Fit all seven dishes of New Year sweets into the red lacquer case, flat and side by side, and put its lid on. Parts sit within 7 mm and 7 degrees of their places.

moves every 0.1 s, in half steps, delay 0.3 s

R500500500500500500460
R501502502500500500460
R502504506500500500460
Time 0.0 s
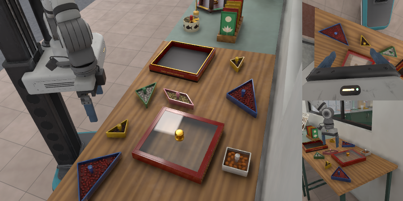C542 R448633396500600501499499600110e417516461

R506514517500500500460
R513528529500500500460
R519550546500500500460
R523572557500500500465
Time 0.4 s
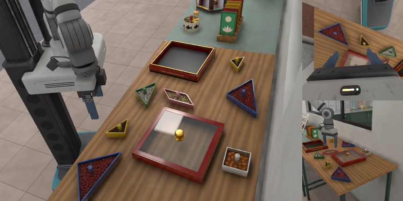C542 R448633396500600501499499600089e418516461

R525588561
R523596556499500498500
R518596542
R510588526
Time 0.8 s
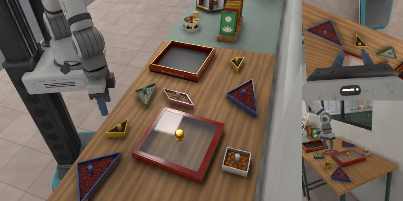C542 R452646407499600500499500600048e421517460

R505570513
R501550504
R500528500
R500514500
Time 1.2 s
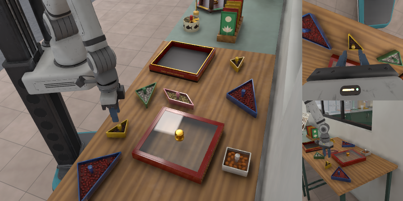C542 R455665414500600500499500600036e430523452

R500504500
hold
hold
hold
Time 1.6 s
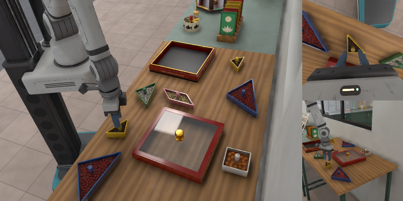C542 R455670414500600500499500600036e433527447

hold
R500508500
R498518501
R498528501
R498532501500500500490
R500528500
R500518500500500500464
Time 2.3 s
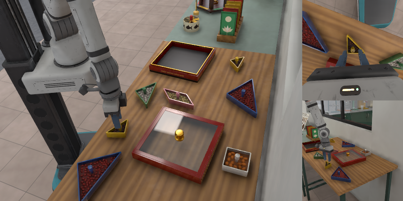C542 R455672415500600500499500600036e434528446

R500508500
R500502500
hold
hold
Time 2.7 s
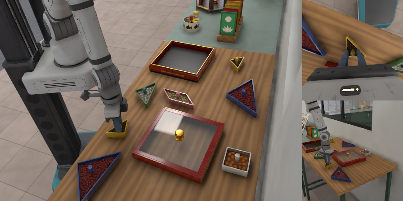C542 R455677415500600500499500600021e437531442

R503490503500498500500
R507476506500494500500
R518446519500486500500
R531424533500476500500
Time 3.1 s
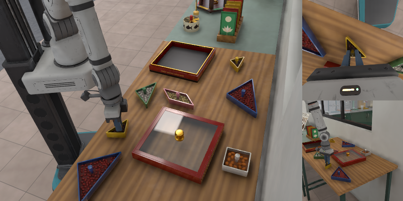C542 R455678415500600500498500600014e437532441

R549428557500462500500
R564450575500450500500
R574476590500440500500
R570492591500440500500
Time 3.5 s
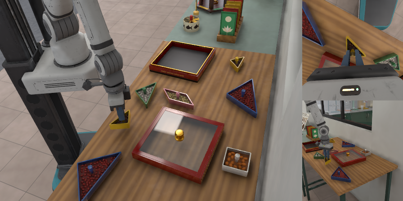C542 R460666420500600500486500599015e435525450

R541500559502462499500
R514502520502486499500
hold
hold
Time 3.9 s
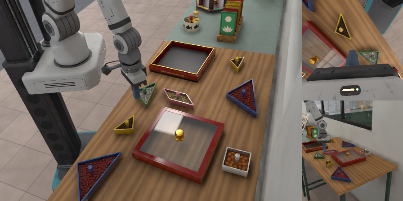C542 R472661435500600499452501588000e438521464

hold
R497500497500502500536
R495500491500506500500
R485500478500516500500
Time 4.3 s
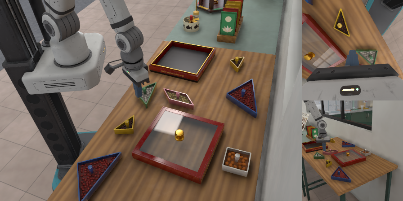C542 R474661438500600500446500584000e439521465

R475500462500526500500
R465500445500538500500
R459502436500546500500
R460512438500546500500
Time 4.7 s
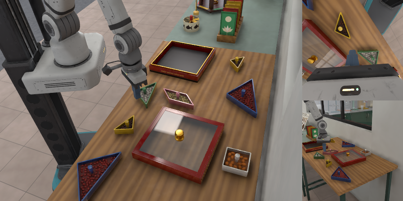C542 R472661435500600500453500588000e438521464

R465524447500538500500
R477536466498524501500
R487542481498514501500
R495532493
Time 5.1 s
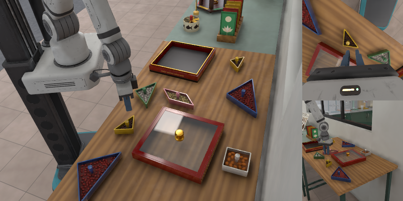C542 R464663423500600500482500598022e435522457

R499516496
R500504500500500500500
hold
hold
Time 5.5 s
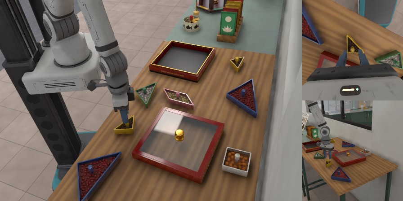C542 R462670419500600500491500600036e437527450

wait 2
R500506500
R500516500
R499526498
R499532498500500500490
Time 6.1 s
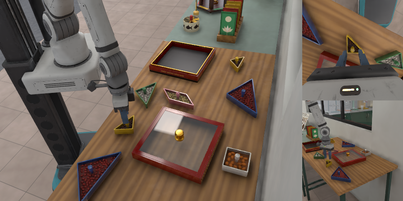C542 R462670419500600500491500600036e438527449

R500528500
R500520500500500500464
hold
R500502500
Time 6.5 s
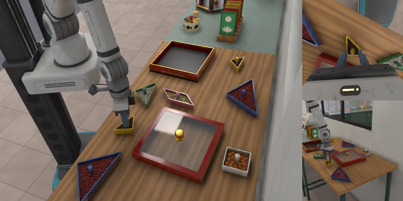C542 R461675419500600500491500600036e440530446

hold
hold
hold
R500498500
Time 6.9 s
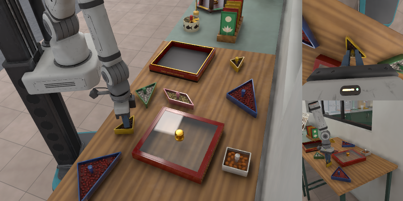C542 R461678419500600500491500600014e441532444

R501488504500498500500
R505472509500494500500
R517444524500484500500
R530422540500472500500
R546428566500458500500
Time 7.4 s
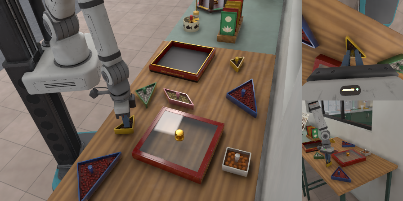C542 R462677419500600500491500600014e441531445

R558452587500444500500
R566478604500434500500
R567494612502430499500
R565500619502428499500
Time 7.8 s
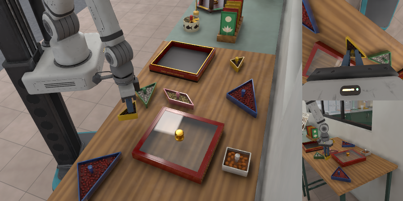C542 R467664427500600500472500596014e437523458

R562502622502426499500
R555502627500426500500
R550502631500426500500
R546500632502426499500
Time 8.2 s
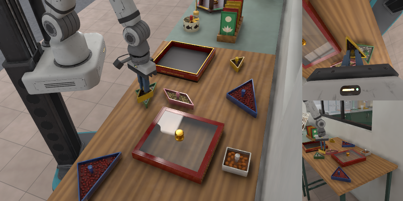C542 R481661449500600500430500572014e443520471

R542500632503428501500
R537502629503428501500
R532502627502430499500
R522502613502438499500
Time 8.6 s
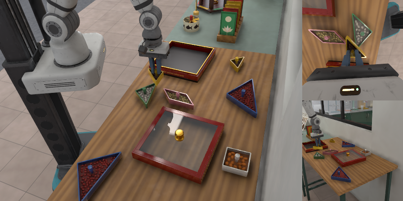C542 R491661476500600499404500527014e448520485

R515500593502450499500
R508502563502464499500
R507506538502478499500
R504516518
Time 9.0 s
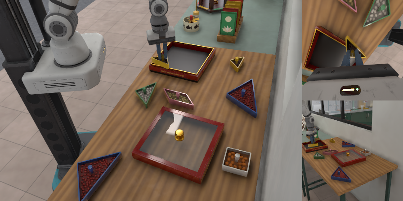C542 R497661501500600499402500478014e451522498

R502524506500498500500
R500522500
R500514500
hold
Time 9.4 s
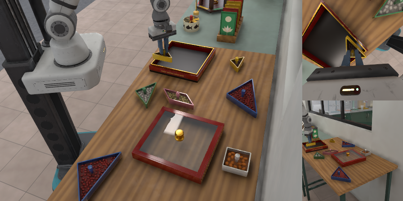C542 R499663511500600500408500461014e453523503

R500502500
hold
hold
hold
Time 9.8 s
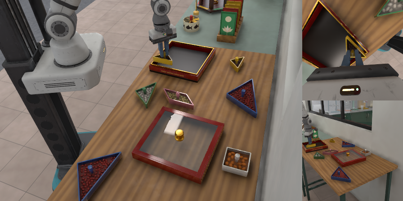C542 R499666511500600500408500461014e456525504

R499500498
R499502496
R500506494
R500508496
R499510498
R500510500
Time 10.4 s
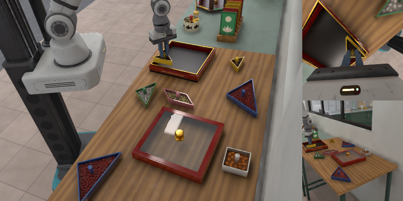C542 R499666510500600500408500461014e456525504

R500510500
R500508500
R500510500
R498510501
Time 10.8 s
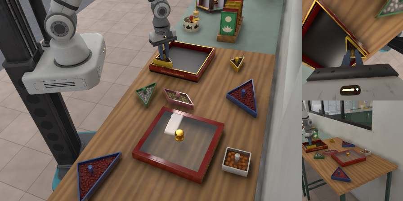C542 R499669510500600500408500461014e458526504

R499510498
R499510498
R499510498
R499510498
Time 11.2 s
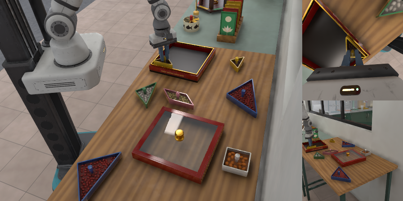C542 R499671510500600500408500461014e460528504

R497510499
R497510499
R499510498
R499508498
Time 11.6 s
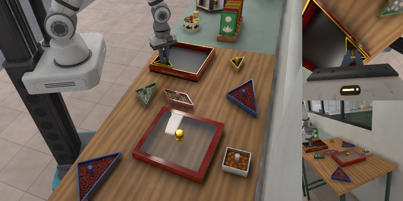C542 R499673509500600500408500461014e462529504

R500508500
R500508500
hold
hold
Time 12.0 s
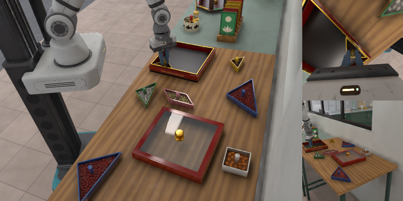C542 R499675509500600500408500461014e463530504

R500500500
hold
hold
hold
hold
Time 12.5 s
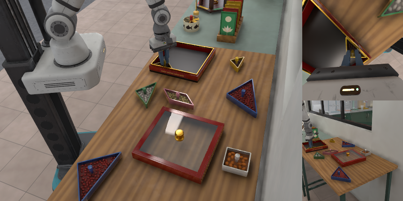C542 R499675509500600500408500461014e464531504

hold
R498500501500500500511
hold
hold
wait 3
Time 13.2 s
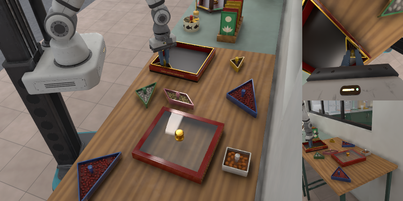C542 R499675509500600500408500461015e464530504

R500494500
R500484500
R499472496
R499458492
R498462477500502500511
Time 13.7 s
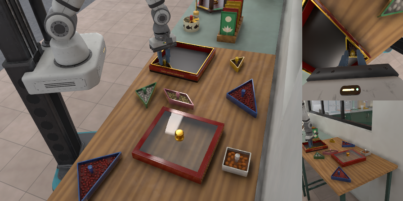C542 R499675509500600500408500461025e463530504

R495476457500506500500
R490492431498510501500
R485498407498512501500
R479500391500514500500
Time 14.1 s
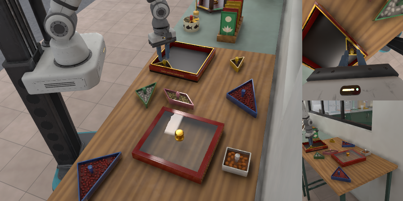C542 R498668506500600500408500462025e458526502

R475500381500516500500
R472498376500516500500
R467498376498516501500
R462500373498516501500
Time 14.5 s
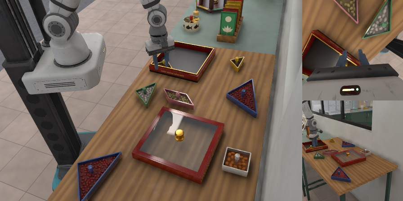C542 R495667486500600500404500471036e456524492

R460500374498516501500
R456500374498518501500
R452498375498518501500
R447500374498516501500
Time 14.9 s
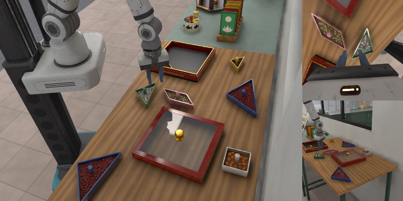C542 R488667461500600500402500482036e452524477

R445500373498516501500
R441500375498516501500
R438498378498516501500
R434498379498516501500
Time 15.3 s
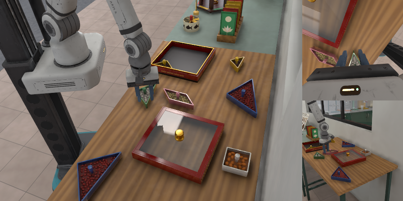C542 R478667435500600500400500494036e446525463

R431500381498516501500
R427500382498518501500
R423498383498518501500
R423498388498516501500
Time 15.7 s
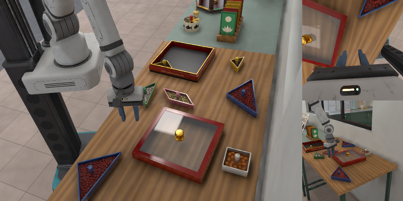C542 R465667410500600500400500506036e438527449

R423500394500516500500
R428502407501514502500
R436502424499512503500
R452504445498508501500
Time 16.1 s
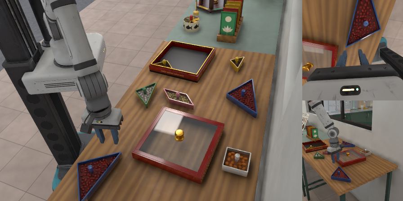C542 R449667387500600500402500518036e429531437

R470512466498506501500
R487514481
R495512493
R499506498
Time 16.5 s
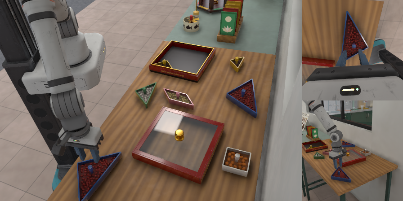C542 R437668373500600500403500525036e422536429

R500502500
hold
hold
hold
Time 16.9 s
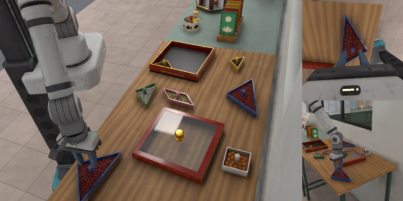C542 R436670371500600500404500526036e421538427

hold
R499508503
R499518503
R499530503
R501534502500500500490
R501530502
R500520500500500500464
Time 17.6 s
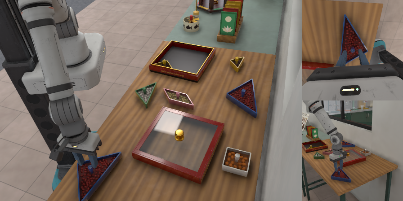C542 R436671371499600500403500526036e421539426

R498510501
hold
R500500500
hold
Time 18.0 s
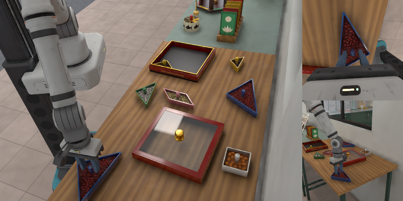C542 R436677372499600500403500526036e422542423

hold
hold
hold
R500498500
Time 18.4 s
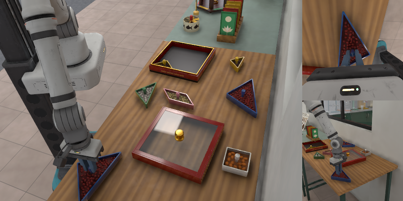C542 R436678371499600500403500526015e422542423

R501490502
R504474505500504500500
R515442518500512500500
R527416533499522498500
R543416554499534498500
R557436575500546500500
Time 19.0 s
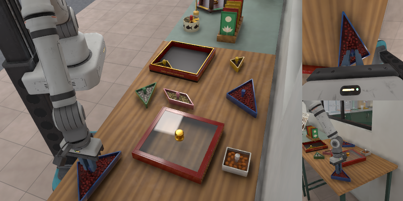C542 R437676372499600500404499527014e422541424

R568464592502556499500
R574486603502564499500
R574498609502566499500
R573500612500566500500
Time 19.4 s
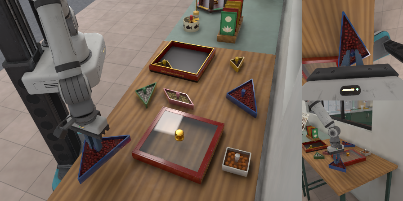C542 R445661382500600499413500549014e424530437

R572498614499566498500
R569500617501568497500
R568500620501568497500
R566500621502568499500
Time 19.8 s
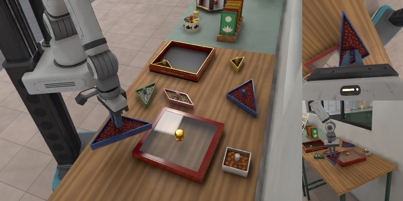C542 R460659404499600500444500583014e431524450

R564500621502566499500
R560500623501566497500
R558500623501566497500
R555498627502568499500
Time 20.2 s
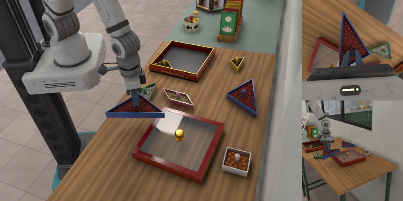C542 R473659429499600499489501599014e438521462

R553500627502568499500
R549500627502566499500
R547500628502566499500
R544498626502566499500
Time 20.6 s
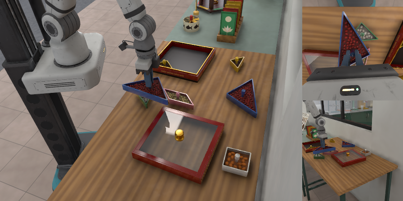C542 R485659454500600499536501593014e443520475

R543500627502568499500
R539500629502568499500
R536500627502566499500
R534498626502566499500
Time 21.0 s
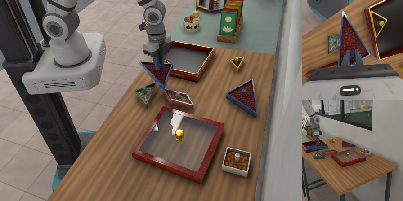C542 R495659480499600499575501566014e448520488

R530500623502566499500
R528500617500562500500
R522500601500552500500
R516500579502542499500
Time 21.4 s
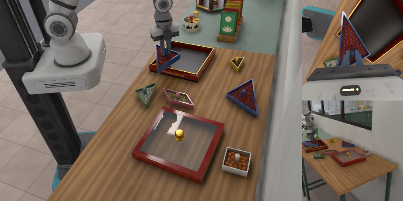C542 R502659506500600500597501524014e452522501

R510504552502528499500
R507512530502516499500
R504528511500508500500
R501536504
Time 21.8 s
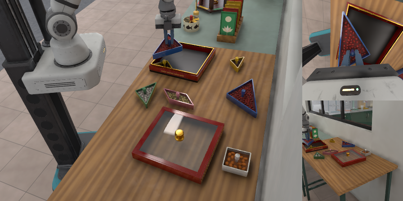C542 R506659527500600499599500486014e454525511

R500532500
R500516500
hold
R500500500
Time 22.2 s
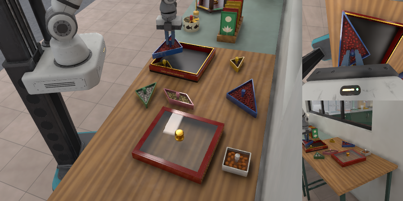C542 R507665531500600499597500478014e458528514

hold
hold
hold
hold
